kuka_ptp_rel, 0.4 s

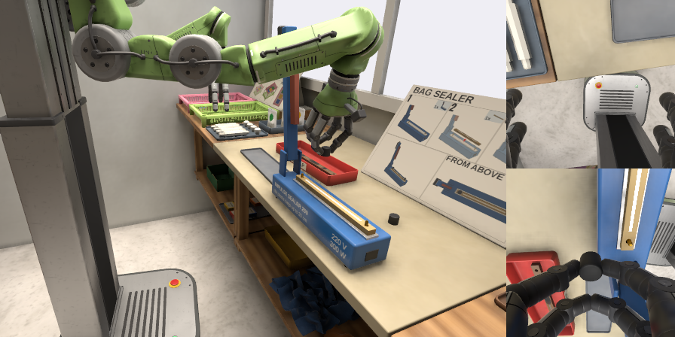R joints 14 2 73 32 137 147 -78, 536 -243 151, -4 28 -96, -99 -17 -1, 14, tips 18 -15 145, 18 16 146, -18 5 142, -18 -5 142. L joints -2 -61 93 86 106 163 -161, 341 186 169, 0 0 -100, 0 -100 0, 126, tips 18 74 147, 18 -74 147, -18 -74 147, -18 74 147. Torso joints 729. Base. Camera 212 -887 381, 22 89 -39, 97 -22 3

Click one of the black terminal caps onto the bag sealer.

R: PTP_REL {A1 1.47, A2 -14.23, A3 9.48, A4 5.34, A5 -2.12, A6 2.44, A7 -3.31}
R: GRIP(0.2)
L: PTP_REL {A1 0.01, A2 0.17, A3 0.00, A4 -0.21, A5 0.01, A6 0.00, A7 0.00}
